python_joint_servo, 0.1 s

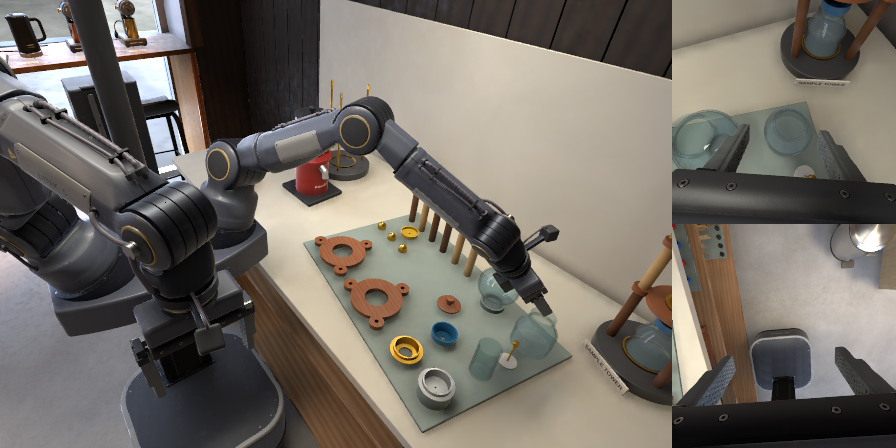R joints -33 38 -14 75 -11 75 25, 511 -57 318, 0 0 -100, 0 -100 0, 110. L joints 19 55 -14 55 -49 37 67, 644 589 168, 30 57 -77, 88 -47 -1, 74. Torso joints 580. Base. Camera 851 -121 781, -63 50 -60, 60 80 4
right.servo_j([-0.578, 0.662, -0.239, 1.312, -0.185, 1.317, 0.437])
right.gripper.move(0.110)
left.servo_j([0.325, 0.953, -0.253, 0.958, -0.851, 0.645, 1.162])
left.gripper.move(0.074)
torso.move(0.580)
base.move(0.000, 0.000, 0.000)

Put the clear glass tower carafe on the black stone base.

right.servo_j([-0.578, 0.661, -0.239, 1.313, -0.185, 1.317, 0.436])
left.servo_j([0.359, 0.976, -0.218, 0.897, -0.834, 0.640, 1.088])
